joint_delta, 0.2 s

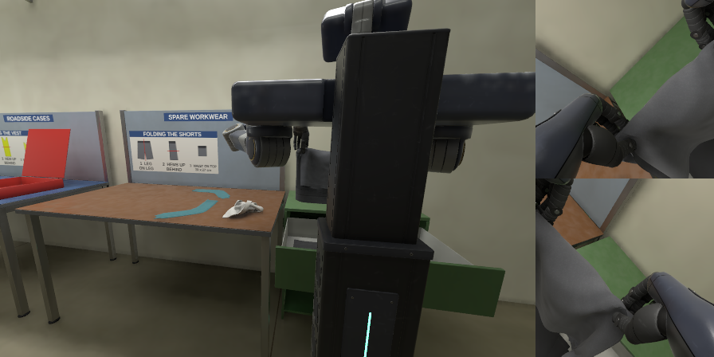R joints 28 92 -52 90 63 -100 37, 540 -100 1154, 2 -1 -100, 97 25 2, 0, tips 23 44 122, 21 60 127, 4 54 125, -12 48 122, -28 50 109. L joints 31 99 -60 90 70 -94 44, 539 98 1155, 2 0 -100, -98 20 -2, 3, tips 17 -38 124, 22 -57 127, 3 -55 126, -13 -49 123, -28 -49 110. Torso joints 560. Base. Camera -481 131 1199, 97 14 -18, 14 -99 1

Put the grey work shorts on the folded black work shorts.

R510467481520467529503500t498528484i499474489m501489494r500501500l500500500 L504469478513464535494497t504464481i497523489m502512494r501501499l500500500 B500500500
